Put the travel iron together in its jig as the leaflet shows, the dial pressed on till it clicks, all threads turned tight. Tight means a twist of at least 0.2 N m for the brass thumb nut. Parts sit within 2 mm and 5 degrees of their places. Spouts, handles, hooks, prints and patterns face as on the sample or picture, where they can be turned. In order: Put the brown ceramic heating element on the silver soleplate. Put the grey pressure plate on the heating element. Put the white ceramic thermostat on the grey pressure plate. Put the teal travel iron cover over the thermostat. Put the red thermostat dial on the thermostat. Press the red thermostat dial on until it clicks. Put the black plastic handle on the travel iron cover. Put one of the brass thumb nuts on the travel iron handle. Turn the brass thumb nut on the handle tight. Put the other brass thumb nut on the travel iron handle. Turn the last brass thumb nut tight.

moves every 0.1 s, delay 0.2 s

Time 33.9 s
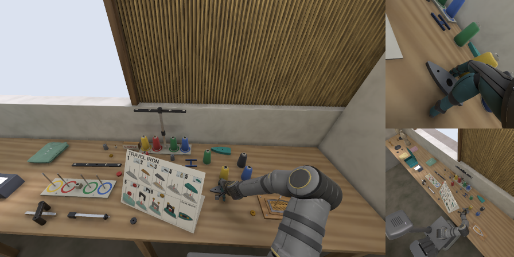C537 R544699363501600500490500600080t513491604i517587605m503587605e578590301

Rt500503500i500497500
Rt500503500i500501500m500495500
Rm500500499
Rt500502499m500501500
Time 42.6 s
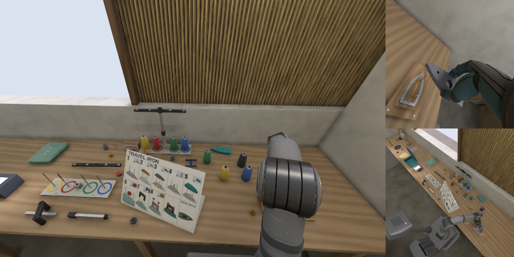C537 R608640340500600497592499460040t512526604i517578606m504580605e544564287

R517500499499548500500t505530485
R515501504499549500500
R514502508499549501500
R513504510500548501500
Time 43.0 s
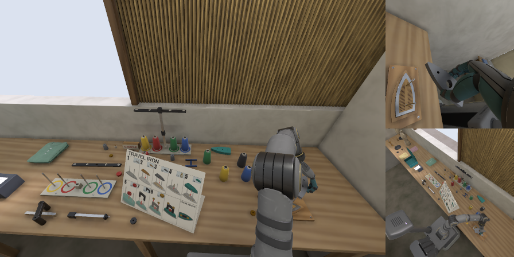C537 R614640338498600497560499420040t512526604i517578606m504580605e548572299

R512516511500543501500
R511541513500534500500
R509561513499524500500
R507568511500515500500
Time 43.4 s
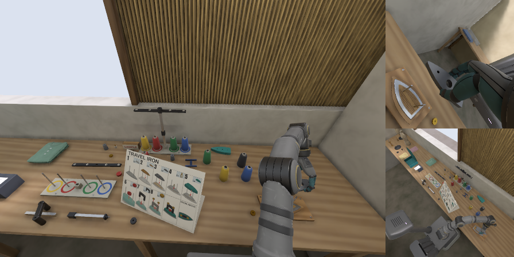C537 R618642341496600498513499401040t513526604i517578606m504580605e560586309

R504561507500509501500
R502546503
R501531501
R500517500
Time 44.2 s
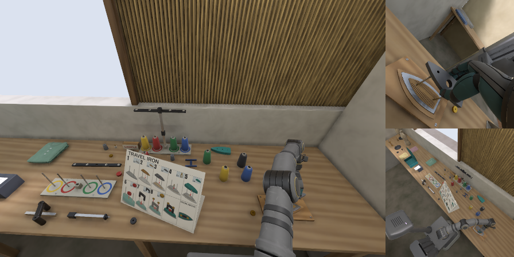C537 R620667345495600499495498400040t513526604i517578606m504580605e570607313

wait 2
R500501500
R500503499
R500505499
R499507499500499500500
R499507499
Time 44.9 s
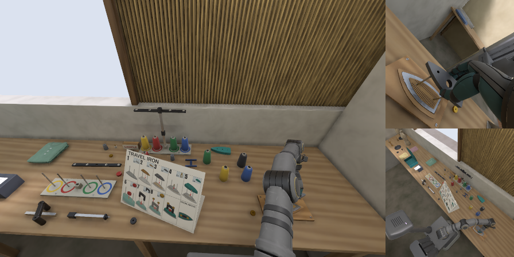C537 R620668345495600499495499400040t513526604i517578606m504580605e570607313

R499508499
R500507500
R500508500
R500507500
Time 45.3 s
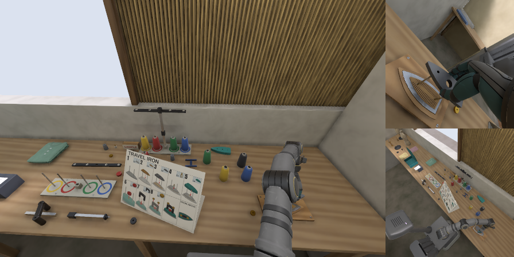C537 R620670345495600499496499400040t513526604i517578606m504580605e570607314

R500508500t503530486i500477499
R500508499
R500508499
R500507499
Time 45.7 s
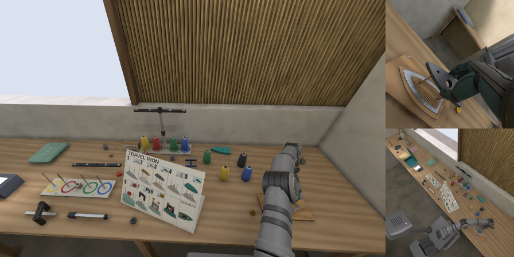C537 R620673345495600499496499400040t513526604i518578606m504580605e570609314

R500504500
hold
hold
hold
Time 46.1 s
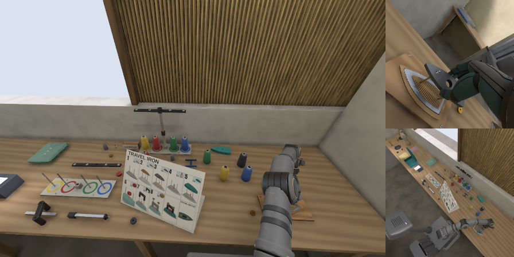C537 R620675344495600499496499400040t513526604i518578606m504580605e570610314

R500500500500500499500
R500500500500501497500
R499499500500501496500
R499499500500502495500
R499499499500502495500
R499500500
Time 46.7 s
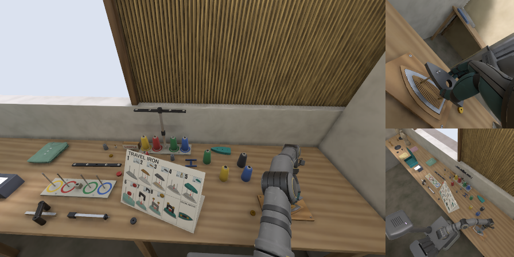C537 R620675345497600499495499400040t513526604i518578606m504580605e570609314

R499501500500501497500
hold
hold
hold
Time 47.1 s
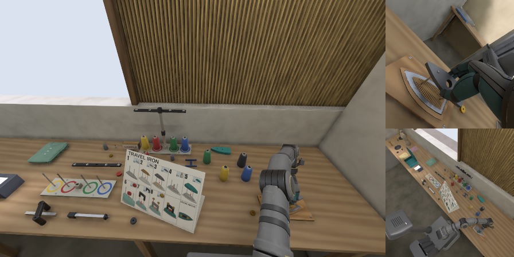C537 R619674345502600499494499400040t513526604i518578606m504580605e568608315

hold
R501500499500500502500
R501499499500500504500
R502500499500500506500
R502500499501499506500
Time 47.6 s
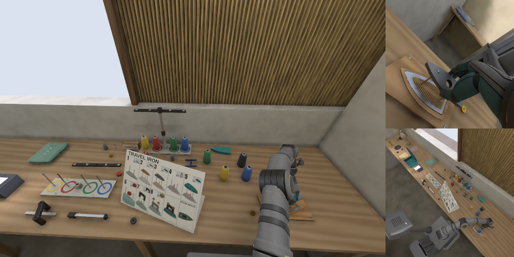C537 R619675345502600499493499400040t513526604i518578606m504580605e568608315

hold
hold
R500500500500500501500
hold
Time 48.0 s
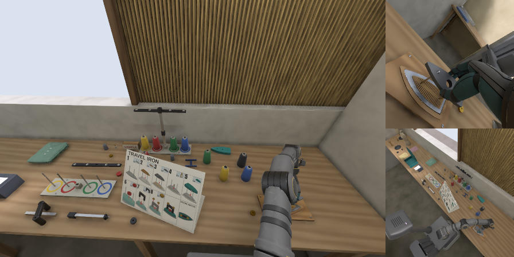C537 R620675344497600500494500400040t513526604i518578606m504580605e570609314

hold
hold
R500506500
R500512500
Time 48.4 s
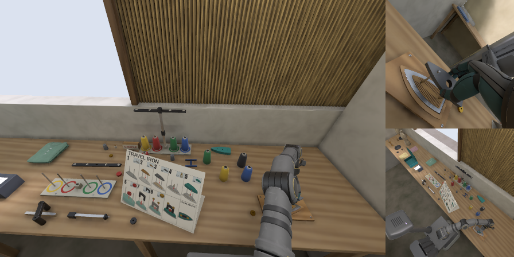C537 R620675344496600500494500400040t513526604i518578606m504580605e570609314

R500522500
R500528500500500501500
R499534500
R500535500
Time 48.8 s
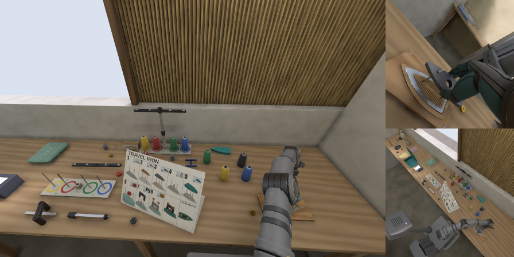C537 R620678345496600500494500400040t513526604i518578606m504580605e571611314

R500532500
R500527500
R500520499500501500500
R500514499t504529486i498478499
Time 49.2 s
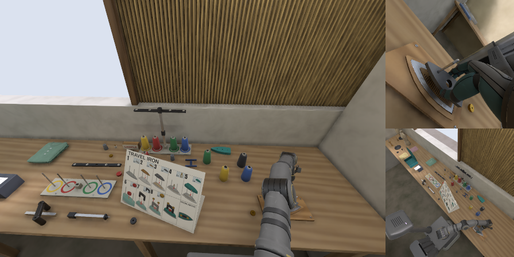C537 R620689344495600500494499400040t513526604i518578606m504580605e573618314

R500508500
hold
hold
hold
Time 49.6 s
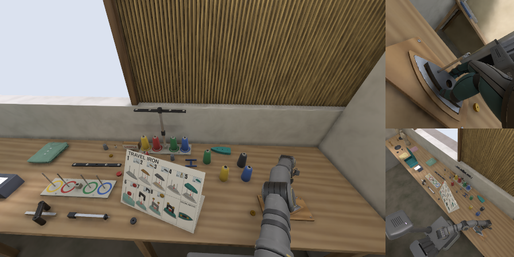C537 R620693344495600500493499400040t513526604i517578606m504580605e574622313

hold
R500501500t502516495i500489501m500493500
Rt499500500i501500500m500500501
Rt500499500i500501500m500501500
Rt500499500i500501500m500502500
Rt500499499i499502500
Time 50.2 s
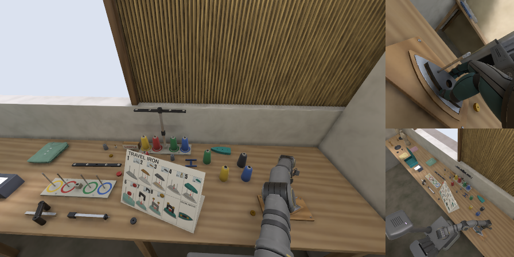C537 R620693345495600500493500400043t513524604i518579606m503581606e574623313

Rt500498500i500503501m500503500
Rt500486500i500508499m500507500
Rt500475501
Rt500471500
hold
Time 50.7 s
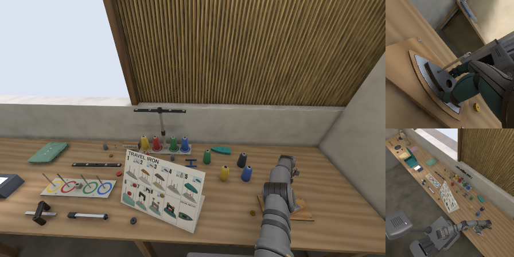C537 R620693345495600500493499400056t513517605i517586605m503586606e574623313

hold
Ri500501500
Rm500501500
hold
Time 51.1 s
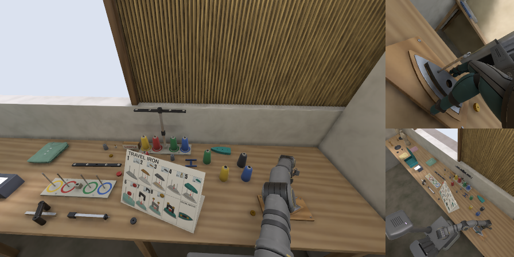C537 R620693345495600500493499400080t513492604i518589604m503589606e574623313

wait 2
R500489500m500499500
R500476500i500499500m500498500
R500457500
R500444500500499500500
R498433501500494500500
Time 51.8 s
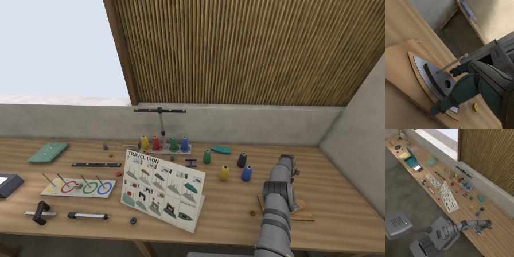C537 R620691345495600500493500400080t513492604i518587605m503589606e574621314

R496428504500488500500
R491436510500474500500
R486449517500462500500
R481466523500452499500
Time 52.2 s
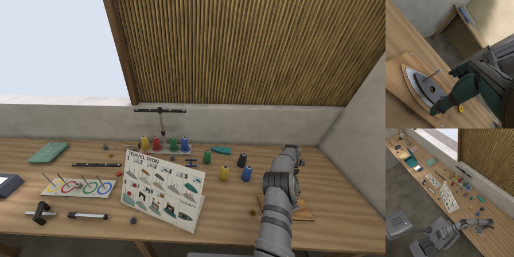C537 R620672345495600500498500400080t513492604i517583606m503588606e570607314

R478476527500447499500
R474480532500445499500
R470478536500444499500
R465475539501445499500
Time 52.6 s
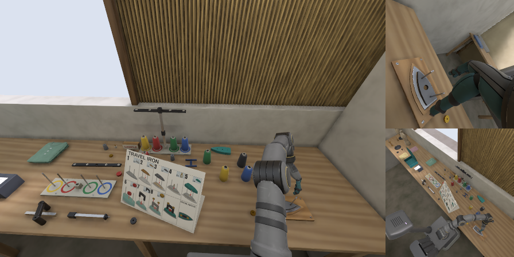C537 R615658351496600499540500408080t513492604i517583606m503588606e558594313

R460473540501445499500
R455473540501445499500
R450473539501445500500
R443473538501445500500
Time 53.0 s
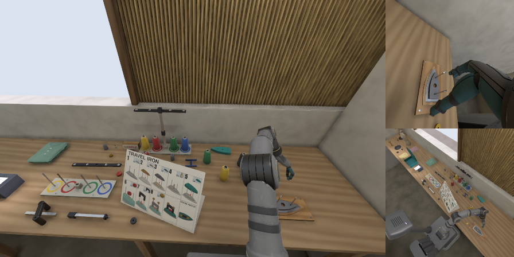C537 R605651362498600498584500446080t513492604i517583606m503588606e546583309

R437472536502445500500
R430472532502446500500
R426472528502446501500
R422473523501447501500
